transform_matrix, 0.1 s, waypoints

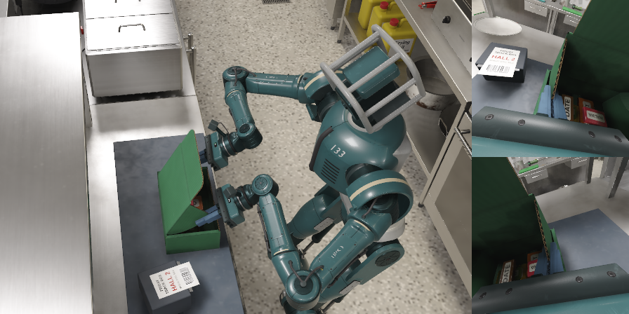R 510 -109 143, 87 -6 -50, -8 -100 -3, 2. L 511 105 140, 87 2 -50, 5 -100 3, 2. Base. Camera 695 1098 1525, -18 -65 -74, -98 21 5
right matrix: 0.493 -0.083 0.866 0.510 -0.065 -0.996 -0.059 -0.109 0.867 -0.027 -0.497 0.143; gripper: 0.002
left matrix: 0.499 0.047 0.865 0.511 0.054 -0.998 0.023 0.105 0.865 0.035 -0.501 0.140; gripper: 0.002
base: 0.000 0.000 0.000

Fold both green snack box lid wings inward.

right matrix: 0.446 -0.043 0.894 0.506 -0.025 -0.999 -0.036 -0.109 0.895 -0.006 -0.447 0.133; gripper: 0.000
left matrix: 0.451 0.016 0.892 0.506 0.022 -1.000 0.007 0.105 0.892 0.016 -0.451 0.131; gripper: 0.000
